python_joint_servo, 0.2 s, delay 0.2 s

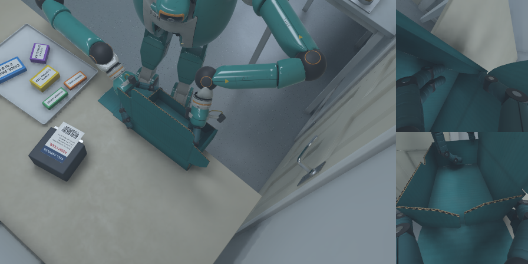R joints 48 40 -51 111 60 -37 83, 443 56 883, 29 82 -49, 94 -33 0, 126, tips 0 -85 138, 12 85 139, -12 83 140. L joints 81 69 -81 121 42 -75 -83, 522 245 914, 60 15 -78, 76 21 62, 55, tips 0 36 145, 12 -37 147, -12 -37 146. Torso joints 472. Base. Camera 992 248 1963, -45 0 -89, -34 93 17
right.servo_j([0.837, 0.707, -0.895, 1.936, 1.040, -0.648, 1.452])
right.gripper.move(0.126)
right.move_thumb(0.000, -0.085, 0.138)
right.move_index(0.012, 0.085, 0.139)
right.move_middle(-0.012, 0.083, 0.140)
left.servo_j([1.416, 1.208, -1.412, 2.119, 0.739, -1.306, -1.451])
left.gripper.move(0.055)
left.move_thumb(0.000, 0.036, 0.145)
left.move_index(0.012, -0.037, 0.147)
left.move_middle(-0.012, -0.037, 0.146)
torso.move(0.472)
base.move(0.000, 0.000, 0.000)

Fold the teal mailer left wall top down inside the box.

right.servo_j([0.838, 0.698, -0.899, 1.927, 1.030, -0.650, 1.453])
right.move_thumb(0.000, -0.069, 0.145)
right.move_index(0.012, 0.072, 0.145)
right.move_middle(-0.012, 0.066, 0.146)
left.servo_j([1.441, 1.212, -1.398, 2.086, 0.814, -1.299, -1.497])
left.gripper.move(0.048)
left.move_thumb(0.000, 0.030, 0.144)
left.move_middle(-0.012, -0.036, 0.146)
